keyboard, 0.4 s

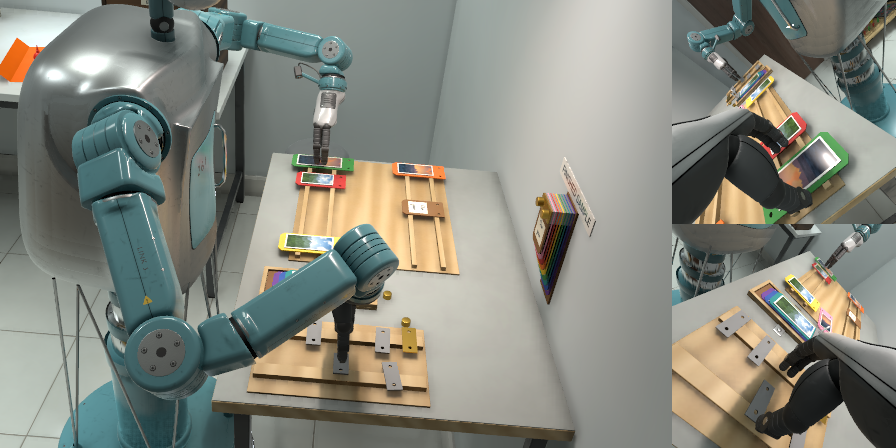R 67 756 796, -1 98 -19, 3 19 98, 65, tips 15 6 125, 21 86 126, 4 87 126. L 22 765 1425, 0 100 0, 4 0 100, 64, tips 15 -7 125, 21 -86 125, 4 -87 125. Base. Camera 808, 4 56 83, 100 -7 0

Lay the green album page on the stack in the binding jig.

R> a1 f7 s3 k1
